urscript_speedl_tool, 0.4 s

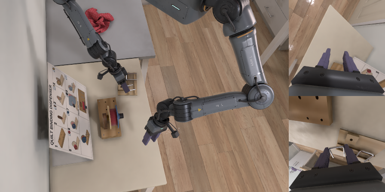R 5 1235 755, 40 89 -22, -35 37 86, 49. L 125 1146 425, -26 91 -33, -78 -40 -48, 42. Base. Camera 1299, 8 87 49, 100 -9 0

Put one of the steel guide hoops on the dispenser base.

speedl(in_tool([0.032, -0.038, -0.030, 0.28, 0.22, -0.62]), a=5) # right
rq_move(150) # right
speedl(in_tool([0.000, 0.000, 0.000, 0.00, 0.00, 0.00]), a=5) # left
rq_move(142) # left
set_base([0.000, 0.000, 0.000])
